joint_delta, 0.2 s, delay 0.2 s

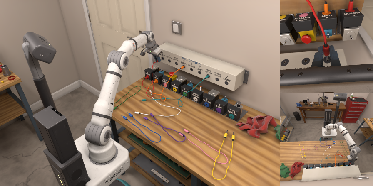R joints -18 41 59 -8 60 22, 771 200 196, 37 -1 -93, 3 100 0, 14. Torso joints 382. Base. Camera -434 -910 1110, 54 60 -59, 69 -71 -9

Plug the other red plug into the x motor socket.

R502511480501508496486 B500500500
